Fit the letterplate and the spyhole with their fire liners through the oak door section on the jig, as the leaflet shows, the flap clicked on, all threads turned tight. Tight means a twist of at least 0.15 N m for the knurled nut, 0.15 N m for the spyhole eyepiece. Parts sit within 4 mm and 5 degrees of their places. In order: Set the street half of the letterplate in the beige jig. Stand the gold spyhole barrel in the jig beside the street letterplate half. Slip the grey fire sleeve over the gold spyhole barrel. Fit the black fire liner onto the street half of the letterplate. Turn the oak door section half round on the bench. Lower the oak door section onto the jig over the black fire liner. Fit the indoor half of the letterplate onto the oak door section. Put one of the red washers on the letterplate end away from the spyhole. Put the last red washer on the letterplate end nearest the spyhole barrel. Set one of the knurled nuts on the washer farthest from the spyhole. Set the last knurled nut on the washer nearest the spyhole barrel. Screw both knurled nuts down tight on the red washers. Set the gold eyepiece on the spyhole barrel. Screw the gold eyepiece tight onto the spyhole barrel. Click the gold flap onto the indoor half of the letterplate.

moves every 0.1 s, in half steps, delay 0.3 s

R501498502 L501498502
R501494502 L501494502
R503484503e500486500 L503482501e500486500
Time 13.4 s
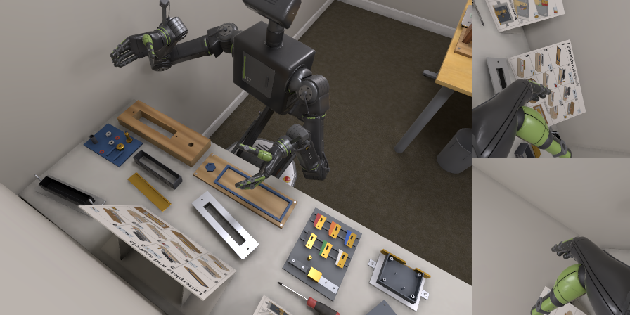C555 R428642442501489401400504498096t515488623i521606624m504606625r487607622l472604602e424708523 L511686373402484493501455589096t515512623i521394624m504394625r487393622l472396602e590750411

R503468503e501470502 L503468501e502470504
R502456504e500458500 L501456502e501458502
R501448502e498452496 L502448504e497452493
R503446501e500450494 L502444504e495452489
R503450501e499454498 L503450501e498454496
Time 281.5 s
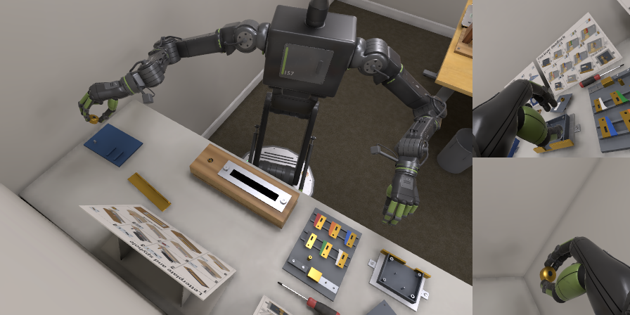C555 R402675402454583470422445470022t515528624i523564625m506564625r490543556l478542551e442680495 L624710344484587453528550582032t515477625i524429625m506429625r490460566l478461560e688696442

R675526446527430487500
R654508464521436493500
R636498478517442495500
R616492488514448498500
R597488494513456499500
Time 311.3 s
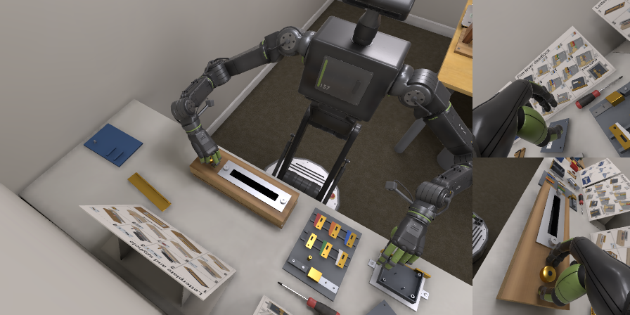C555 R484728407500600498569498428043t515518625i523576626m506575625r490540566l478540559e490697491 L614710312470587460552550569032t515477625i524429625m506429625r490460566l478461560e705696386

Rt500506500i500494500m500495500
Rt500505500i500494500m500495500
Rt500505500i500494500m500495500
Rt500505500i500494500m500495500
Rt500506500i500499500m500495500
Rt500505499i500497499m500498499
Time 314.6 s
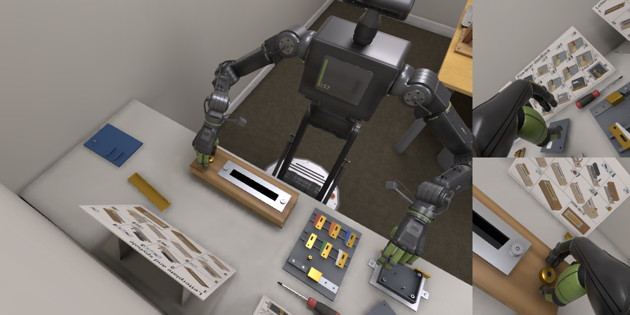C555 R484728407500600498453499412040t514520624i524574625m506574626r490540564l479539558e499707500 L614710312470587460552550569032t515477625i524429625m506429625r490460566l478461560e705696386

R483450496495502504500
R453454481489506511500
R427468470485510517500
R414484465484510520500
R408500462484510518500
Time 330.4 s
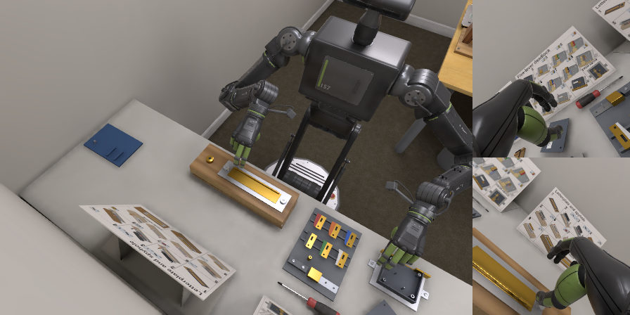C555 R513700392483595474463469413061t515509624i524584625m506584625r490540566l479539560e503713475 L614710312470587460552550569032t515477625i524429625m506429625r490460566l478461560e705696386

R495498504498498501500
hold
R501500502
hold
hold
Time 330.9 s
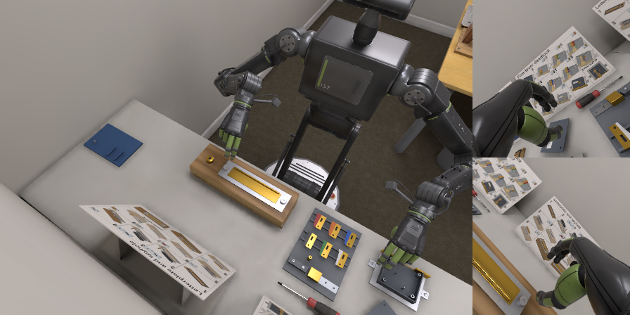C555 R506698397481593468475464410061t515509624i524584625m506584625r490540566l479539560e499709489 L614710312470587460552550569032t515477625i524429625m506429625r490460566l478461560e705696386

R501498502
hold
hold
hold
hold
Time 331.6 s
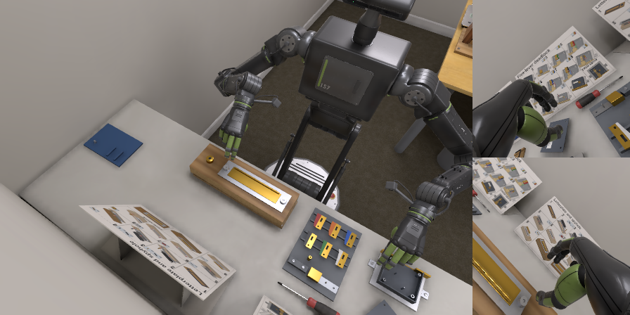C555 R506698396481593468475464410061t515509624i524584625m506584625r490540566l479539560e499710489 L614710312470587460552550569032t515477625i524429625m506429625r490460566l478461560e705696386

done
